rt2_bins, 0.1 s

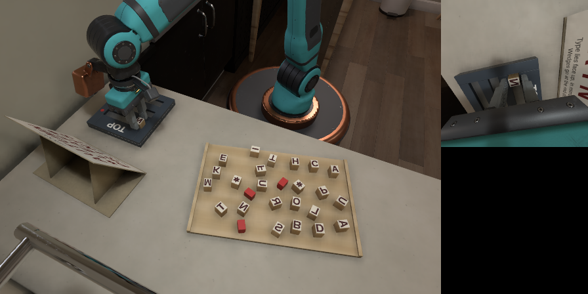R 571 -471 822, 0 0 -100, 96 -27 0, 30. Camera 1045 -190 1363, -61 -8 -79, -15 99 2

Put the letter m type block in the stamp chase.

0 128 130 134 128 128 128 186
